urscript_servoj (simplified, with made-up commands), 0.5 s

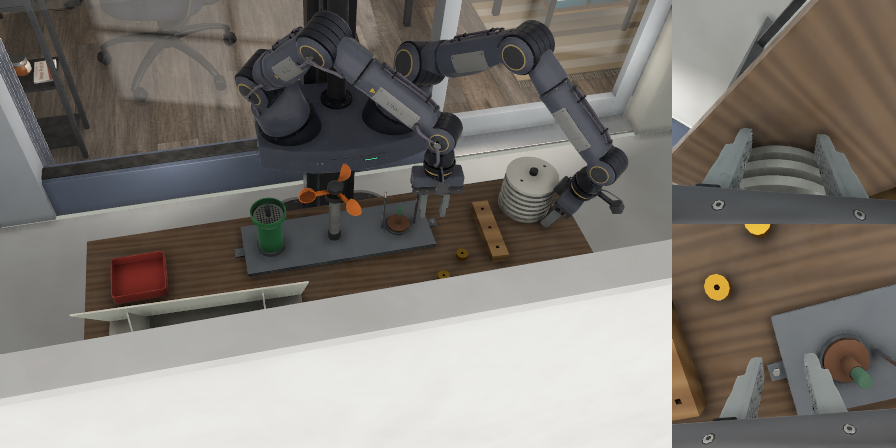R joints -44 57 2 76 -24 60 -115, 447 149 76, 10 -1 -99, -12 -99 0, 35. L joints 18 46 -27 70 5 73 4, 445 462 5, -23 -22 -95, 68 -74 0, 55. Torso joints 484. Base. Camera 1418 -252 1262, -63 11 -77, 16 99 1
right: servoj([-0.7678, 0.9954, 0.0329, 1.3246, -0.4144, 1.0453, -2.0010])
right: rq_move(173)
left: servoj([0.3208, 0.7982, -0.4654, 1.2249, 0.0906, 1.2804, 0.0780])
left: rq_move(127)
set_torso([0.484])
set_base([0.000, 0.000, 0.0000])

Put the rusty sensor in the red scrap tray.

right: servoj([-0.7403, 0.8288, -0.0442, 1.5181, -0.2785, 1.0393, -1.7468])
left: servoj([0.3211, 0.7980, -0.4654, 1.2237, 0.0905, 1.2822, 0.0777])
set_base([0.000, 0.000, -0.0001])
